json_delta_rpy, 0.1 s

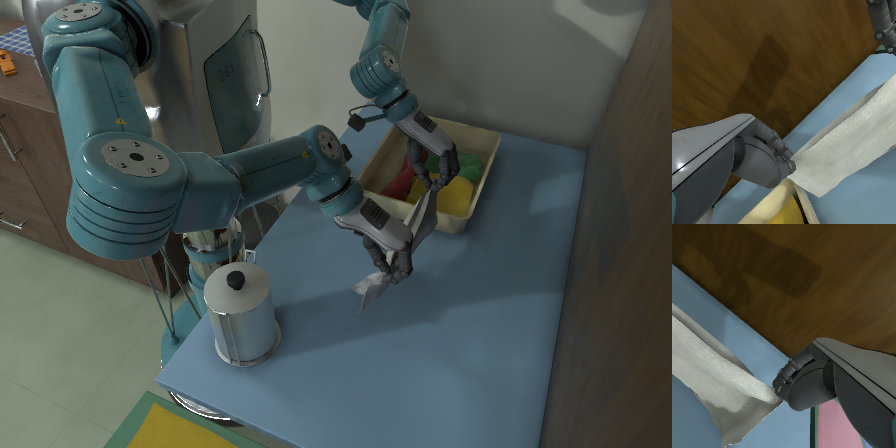R 457 -249 973, 7 0 -100, 97 -24 7, 0, tips 14 48 120, 21 54 124, 4 54 124. L 495 -21 974, 12 -4 -99, -97 21 -13, 0, tips 17 -45 121, 21 -59 125, 4 -58 124. Base. Camera 519 -775 1582, -19 69 -70, 97 26 0

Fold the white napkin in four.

{"right": {"position": {"x": -9.6, "y": 1.3, "z": -0.8}, "rotation": {"roll": 0.1, "pitch": 0.9, "yaw": -0.9}}, "left": {"position": {"x": -9.5, "y": 1.5, "z": -0.9}, "rotation": {"roll": 0.2, "pitch": 0.4, "yaw": 0.4}}}
